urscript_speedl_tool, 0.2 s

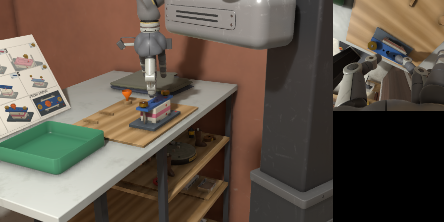R -53 344 1204, 0 100 0, 3 0 100, 36, tips 0 -31 176, 30 124 157, 0 29 178, -30 122 160. Base. Camera 470, -1 33 94, 100 3 0

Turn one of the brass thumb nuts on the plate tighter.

speedl(in_tool([-0.021, 0.038, 0.001, 0.00, 0.00, -1.56]), a=5)
rq_move(194)
set_thumb([0.000, 0.000, 0.000])
set_index([0.000, 0.000, 0.000])
set_middle([0.000, 0.000, 0.000])
set_ring([0.000, 0.000, 0.000])
set_base([0.000, 0.000, 0.00])
